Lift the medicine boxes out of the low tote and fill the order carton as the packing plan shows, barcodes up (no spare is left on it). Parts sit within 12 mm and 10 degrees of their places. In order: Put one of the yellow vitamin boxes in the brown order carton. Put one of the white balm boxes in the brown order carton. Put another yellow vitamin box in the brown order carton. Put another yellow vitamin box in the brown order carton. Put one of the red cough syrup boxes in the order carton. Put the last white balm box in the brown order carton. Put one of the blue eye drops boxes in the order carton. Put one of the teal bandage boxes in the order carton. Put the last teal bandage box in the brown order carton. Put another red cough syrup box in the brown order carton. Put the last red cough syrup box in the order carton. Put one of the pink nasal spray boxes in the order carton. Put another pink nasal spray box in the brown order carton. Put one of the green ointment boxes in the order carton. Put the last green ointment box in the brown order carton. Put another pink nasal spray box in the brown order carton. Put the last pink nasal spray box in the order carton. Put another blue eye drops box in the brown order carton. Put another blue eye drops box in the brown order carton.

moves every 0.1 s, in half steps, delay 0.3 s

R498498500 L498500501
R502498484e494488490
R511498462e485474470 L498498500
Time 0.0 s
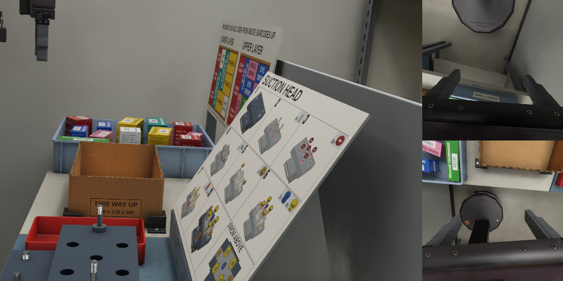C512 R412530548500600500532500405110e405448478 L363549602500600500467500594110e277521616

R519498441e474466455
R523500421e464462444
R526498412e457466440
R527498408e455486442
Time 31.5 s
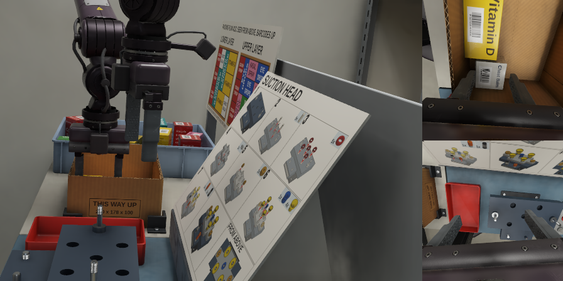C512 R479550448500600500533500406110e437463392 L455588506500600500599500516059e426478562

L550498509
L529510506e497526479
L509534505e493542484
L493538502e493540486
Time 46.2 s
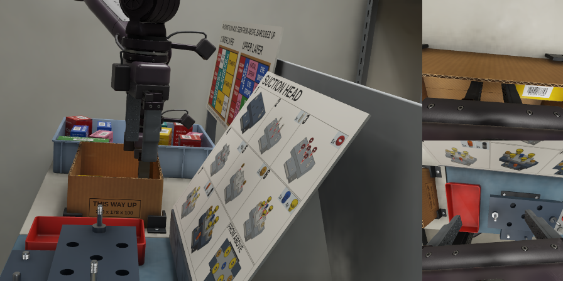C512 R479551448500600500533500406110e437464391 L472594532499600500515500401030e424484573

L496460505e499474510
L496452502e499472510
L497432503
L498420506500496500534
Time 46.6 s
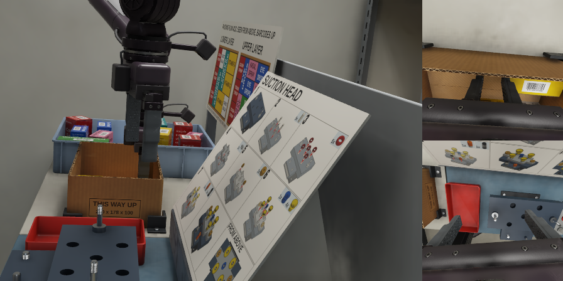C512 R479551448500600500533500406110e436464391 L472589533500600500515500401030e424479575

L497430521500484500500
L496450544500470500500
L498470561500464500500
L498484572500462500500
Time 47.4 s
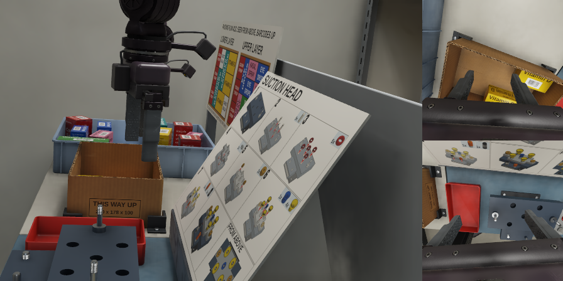C512 R479550449500600500533500406110e437464391 L472569550500600500547500412064e418469591

L497498574500462500500
L497498577500462500500
L499496575500462500500
L499496575500464500500e486498520
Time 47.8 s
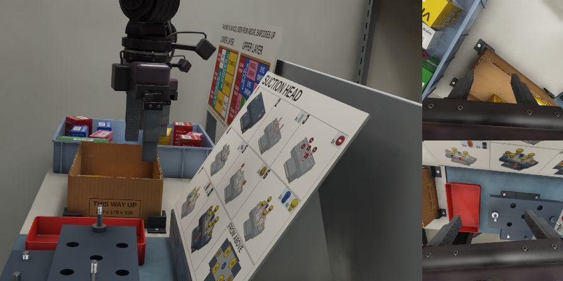C512 R479551448500600500533500406110e436464391 L473569564500600500568500427064e414470598

L499496575501464498500
L498496572500462497500
L497498574498462499500
L499500575500462500500
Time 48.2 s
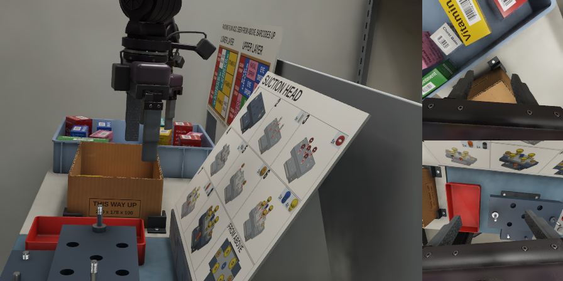C512 R479550448500600500533500406110e436464391 L473568583500600500588500453064e408470605

L500504574500462500500
L500510568500464500500
L497518553500470500500
L495524533501478498500
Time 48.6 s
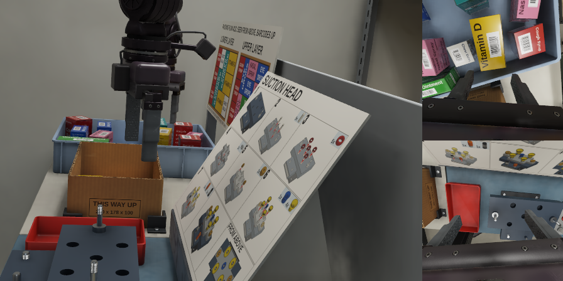C512 R479550448500600500533500406110e436464391 L474568599500600500598500481064e405472609

L498516514501488498500
L497504503
hold
hold
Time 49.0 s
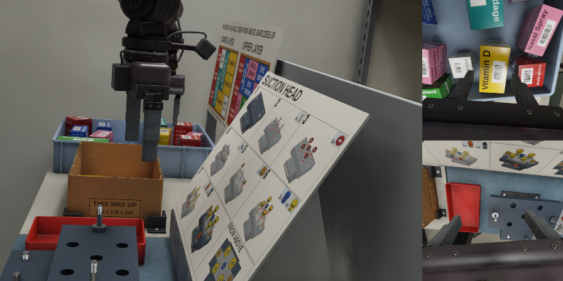C512 R479551449500600500533500406110e436464391 L474573607500600500600500498064e404475609

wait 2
L498506499
L500514500
L498520499
L496522499
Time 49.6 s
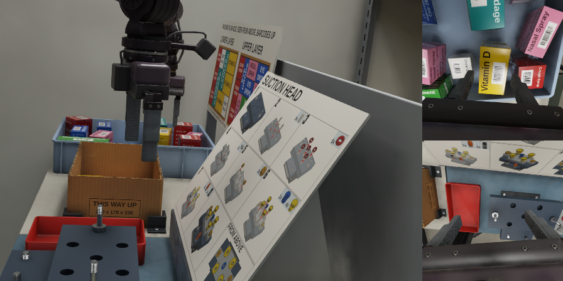C512 R479550448500600500533500406110e436464391 L474573607500600500600500499064e404475609

L497514500
L497502500
hold
L496498502500500500482
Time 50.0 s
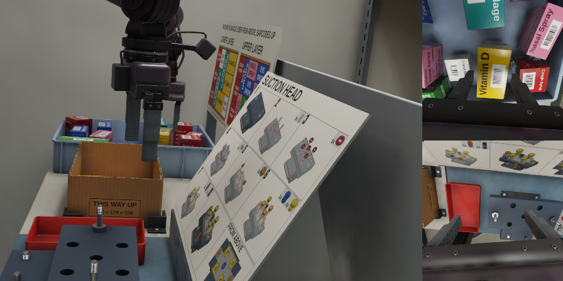C512 R479551448500600500533500406110e436464391 L474577607500600500600500499064e405478608

hold
hold
hold
hold
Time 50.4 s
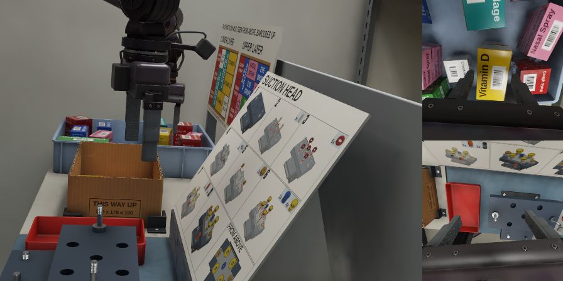C512 R479550448500600500533500406110e436464391 L474578607500600500600500498064e405478608

hold
hold
hold
hold
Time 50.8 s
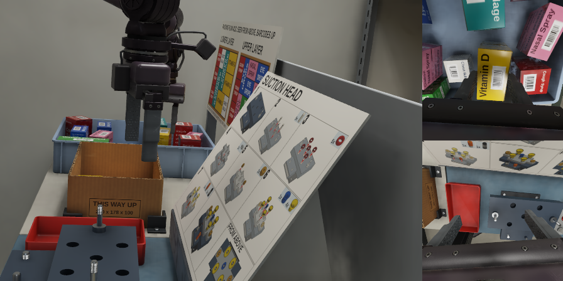C512 R479550448500600500533500406110e436464391 L474578607500600500600500498052e405478608

hold
L496480499
L496460499
L497438500
L497428495e500462503
L492434472500498500500e500452500
L487454444500496500500e503462497
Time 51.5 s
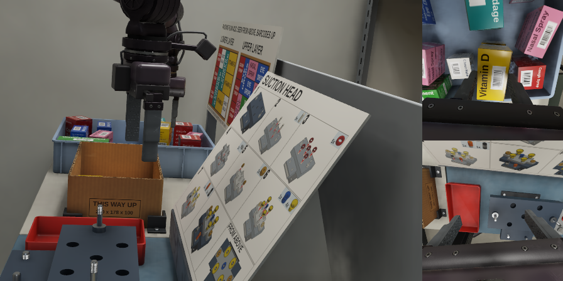C512 R479551449500600500533500406110e436464391 L474570607500600500600500498052e404474610

Re506498505 L487476417500496500500e510476488
L485492400499494502500e516484482
L483500393499494502500e521498479
L485500392500496500500e525498474
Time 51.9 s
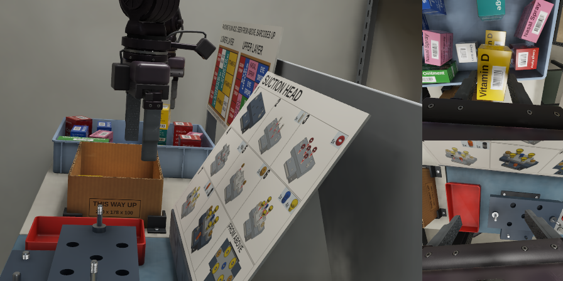C512 R479550449500600500533500406110e436463391 L473559596501600500600499501052e403465610

L482504392500496500500e531490464
L482504395498494499500e531498464
L482502395498494499500e533508462
L482504395500494500500e536508452
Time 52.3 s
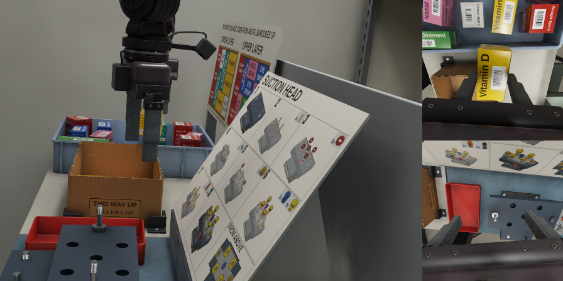C512 R479551448500600500533500406110e436465391 L469560572500600501600500505052e408463605

L482504395500496500500e537500445
L483502393498496499500e535494441
L483502393498494499500e535498435
L482504395499494502500
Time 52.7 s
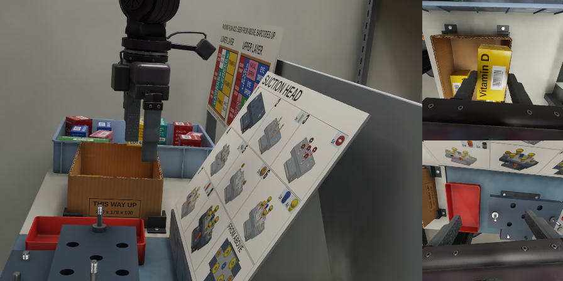C512 R479551448500600500533500406110e436464391 L466561548500600501600500509052e415464595

L482502398499496502500
L484502405498496499500e524502429
L486502427e518490433
L491500452500498500500e511492454
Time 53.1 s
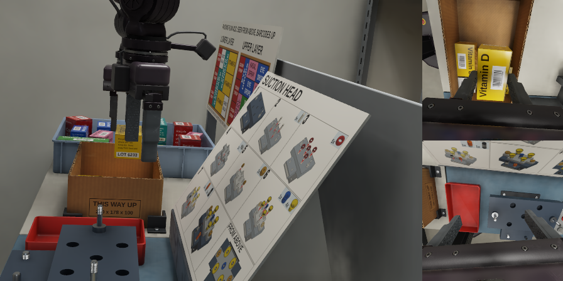C512 R479551448500600500533500406110e436464391 L463562527500600500599500513052e421464584

L494498479e505502478
L495498496
hold
hold
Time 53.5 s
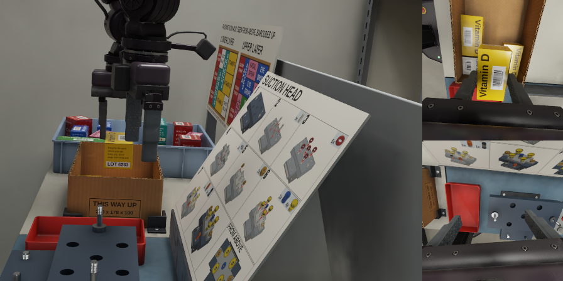C512 R479550448500600500533500406110e437464392 L461562512500600500599500515052e425463571

L497508503
L496522502
L496540502
L497552503
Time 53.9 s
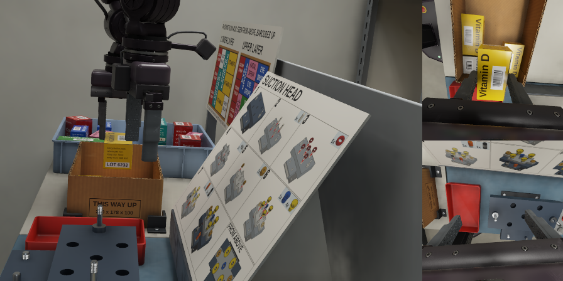C512 R479551449500600500533500406110e437464392 L461563512500600500599500515052e425464571

L499558502
L497560500
L497558500
L497554500
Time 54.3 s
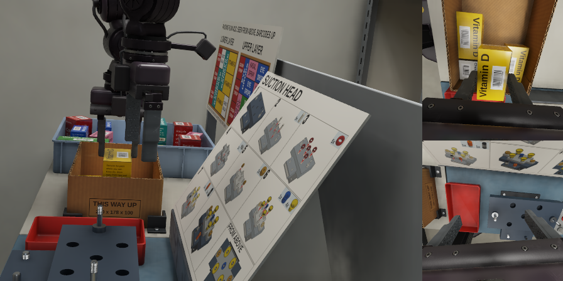C512 R479551448500600500533500406110e437464392 L461573513499600500599501515052e426469569

L496542499e501522480
L497528497
L498512499
L497502500
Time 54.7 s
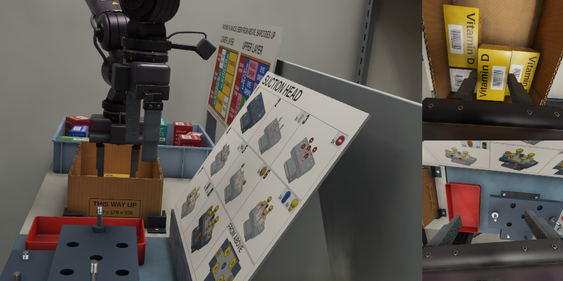C512 R479551448500600500533500406110e437464392 L461586512499600500599501515052e426477566

hold
hold
L497498503500500500515
L499498502500500500508
hold
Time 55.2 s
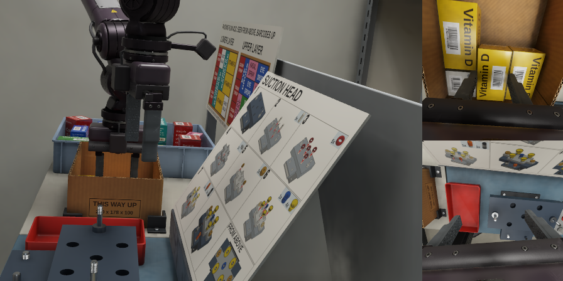C512 R479551448500600500533500406110e437464392 L461589512500600500599500515052e426479565

hold
L496498502
hold
L496496502
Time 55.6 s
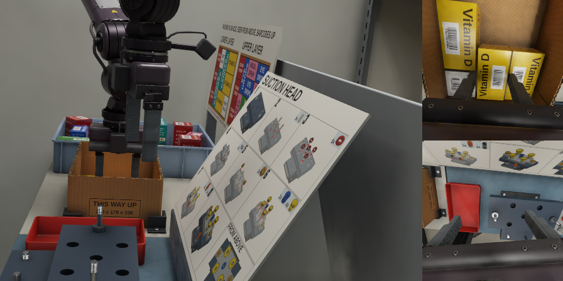C512 R479551448500600500533500406110e437464392 L461589512500600500599500515060e426479564

L497480500
L499460502
L499440502
L495430506500500500504
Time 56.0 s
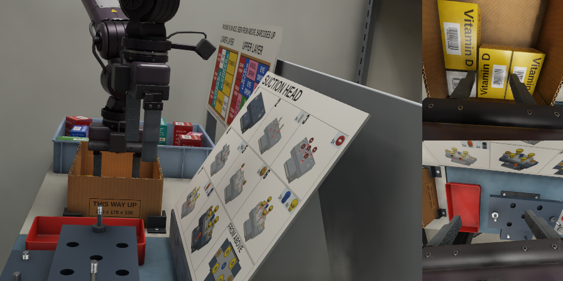C512 R479551448500600500533500406110e437464392 L460588512499600500599500515060e426479565

L487436528498506499500
L476452556500514500500
L467470582500518500500e478464568
L461486598500522500500e468468583
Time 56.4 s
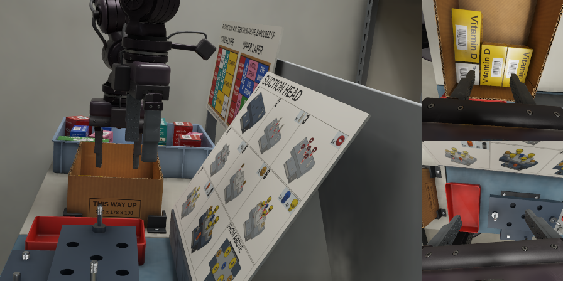C512 R479551448500600500533500406110e437464392 L460575513500600500599500514060e426472568

L457494605500522500500e460476587
L455496604502520501500e456480578
L457498603502522501500e449480578
L458498604500522500500e443482572
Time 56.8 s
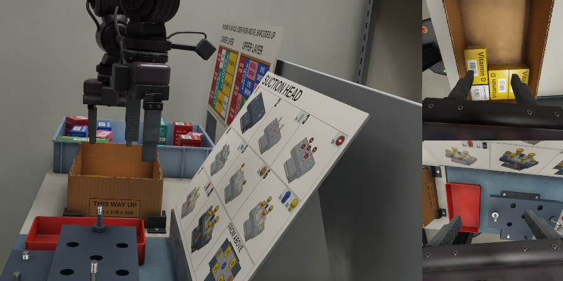C512 R479550449500600500533500406110e437464392 L452569535501600500600499497064e418463590

L458498604500520500500e437484570
L457498603502520501500
L457498603502522501500e424508567
L458498604499522502500e412530569
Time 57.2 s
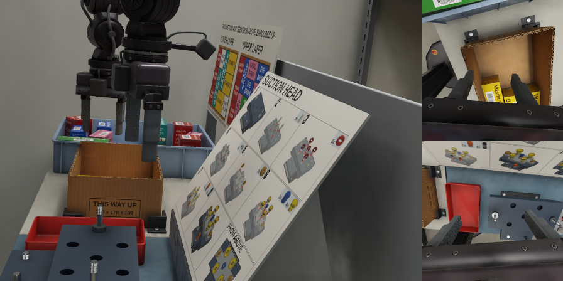C512 R479551448500600500533500406110e436464391 L444569555501600500599499483064e409459603

L457498605499522502500e404538563
L457498605502522501500e409522548
L457498603503522500500e409518538
L458496604501520498500e409518530
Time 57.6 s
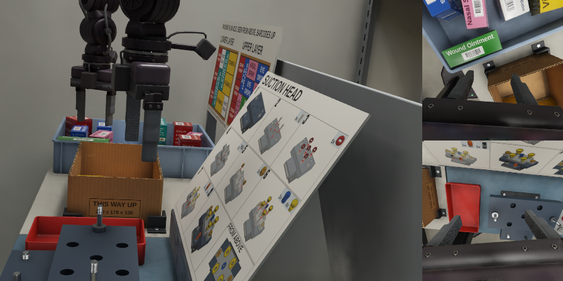C512 R479550448500600500533500406110e436464391 L436568578500600499594500467064e390461619

L457498603500520500500
L457498603502522501500
L460496602502522501500
L458500601502522501500
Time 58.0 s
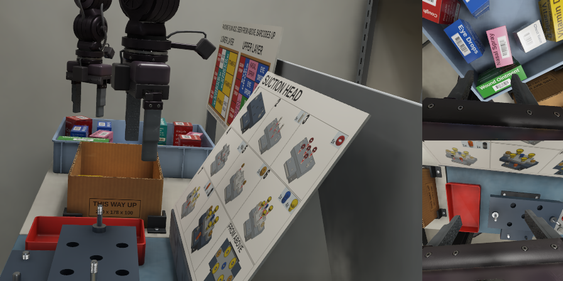C512 R479550449500600500533500406110e437464391 L425568604501600500587499450064e363466630

L459506600500522500500
L464512591500520500500
L474520564502516501500
L484524534502510501500
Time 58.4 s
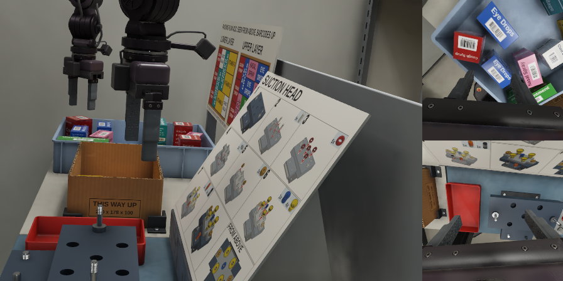C512 R479550449500600500533500406110e437464392 L417569627500600500577499436064e349468631

L494516513e503510503
L499504502501502498500
hold
hold
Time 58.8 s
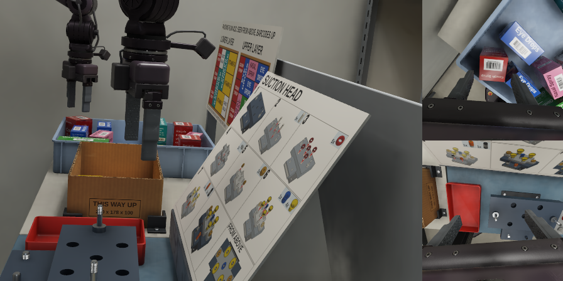C512 R479550449500600500533500406110e437464392 L413573637500600500572500430064e347469631

hold
hold
hold
L500500497
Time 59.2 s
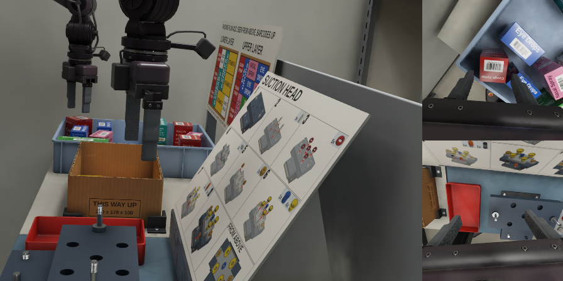C512 R479550449500600500533500406110e436464391 L413573637500600500571500430064e347470631

hold
hold
L497498497
hold
Re506488505 L500504500e514490502
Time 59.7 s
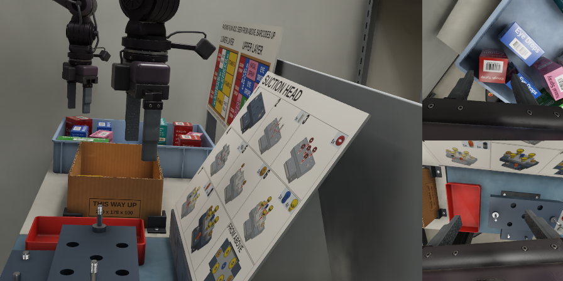C512 R479550449500600500533500406110e437464391 L413573637500600500571500430064e347470631

L502514501500498500500e521496503
L502524501e521506500
L497530500e516512500
L497522500
L498508499
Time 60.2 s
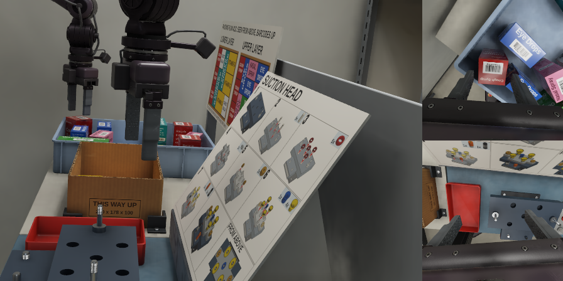C512 R479550449500600500533500406110e437463392 L414576637500600500572500430064e348470631

hold
L498498499500500500482
L498498499
hold
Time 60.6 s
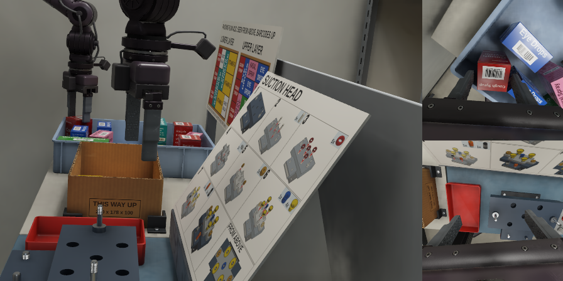C512 R479550449500600500533500406110e437463392 L413580637500600500572500430064e350471631

hold
hold
hold
hold
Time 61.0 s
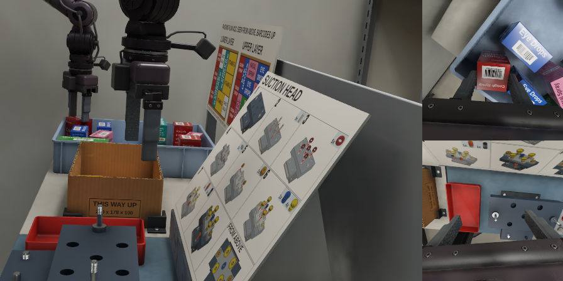C512 R479550449500600500533500406110e437463392 L413580637500600500572500430053e350471631

L498498499500500500504
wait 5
L498476499
L498452499
L498428499
L497412497
L498404496
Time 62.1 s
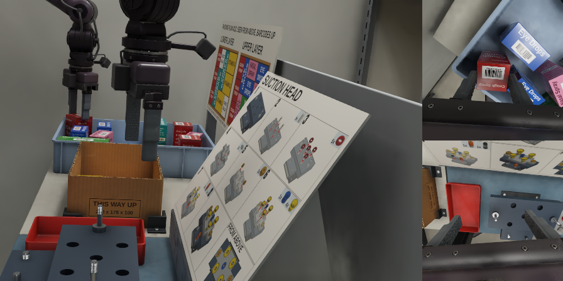C512 R479550449500600500533500406110e437463392 L414576637500600500572500430054e350471631

L501408493500502500500
L508428472500508500500
L518452445500514500500
L528474418500520500500
